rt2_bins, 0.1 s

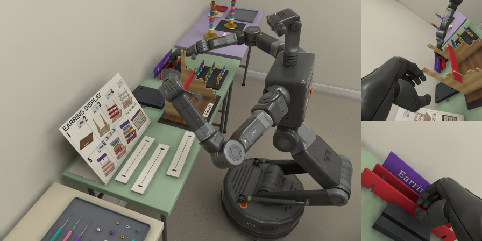R 740 -187 48, 37 4 -93, 91 17 38, 7, tips 16 39 122, 21 60 124, 4 62 124, -12 62 122, -28 64 109. L 468 364 293, 46 -33 -83, -19 87 -45, 30, tips 15 -24 125, 21 -69 125, 4 -69 125, -12 -69 121, -28 -72 109. Base. Camera -24 1233 977, 34 -67 -66, -89 -46 0

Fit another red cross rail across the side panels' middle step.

0 128 128 126 128 128 129 255 129 139 124 128 122 126 128 125 127 128 127 128 128 126 128 128 128 128 128 128 128 175 128 128 128 128 128 128 128 128 128 128 128 128 128 128 128 128 128 128
